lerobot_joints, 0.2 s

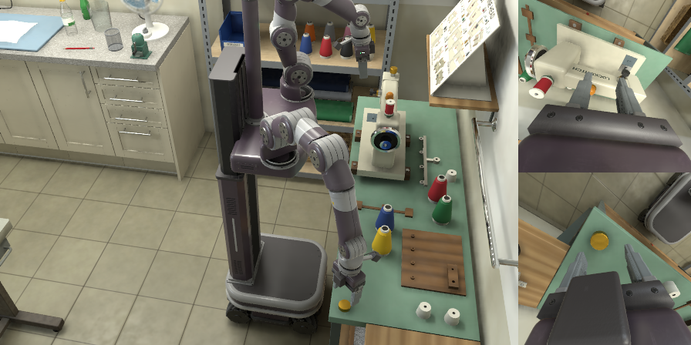R joints 51 51 21 84 0 25 83, 327 -524 61, -1 1 -100, -72 69 1, 69. L joints 14 -19 13 128 0 49 -5, 299 248 378, 14 4 -99, -16 99 1, 43. Torso joints 779. Base. Camera 317 -1484 1418, -18 72 -67, 98 21 -4
{"right_j1.pos": 51.4, "right_j2.pos": 51.2, "right_j3.pos": 20.9, "right_j4.pos": 83.5, "right_j5.pos": -0.4, "right_j6.pos": 24.8, "right_j7.pos": 82.8, "right_grip.pos": 73, "left_j1.pos": 14.3, "left_j2.pos": -19.0, "left_j3.pos": 12.9, "left_j4.pos": 128.4, "left_j5.pos": 0.0, "left_j6.pos": 49.4, "left_j7.pos": -5.3, "left_grip.pos": 46, "t1.pos": 779.5, "forward.pos": 0.0, "left.pos": 0.0, "turn_left.pos": 0.0}

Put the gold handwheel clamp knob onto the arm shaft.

{"right_j1.pos": 52.3, "right_j2.pos": 54.3, "right_j3.pos": 20.5, "right_j4.pos": 80.6, "right_j5.pos": -0.5, "right_j6.pos": 24.5, "right_j7.pos": 83.1, "right_grip.pos": 73, "left_j1.pos": 14.3, "left_j2.pos": -18.9, "left_j3.pos": 12.9, "left_j4.pos": 128.3, "left_j5.pos": -0.1, "left_j6.pos": 49.4, "left_j7.pos": -5.2, "left_grip.pos": 46, "t1.pos": 779.5, "forward.pos": 0.1, "left.pos": 0.0, "turn_left.pos": 0.0}
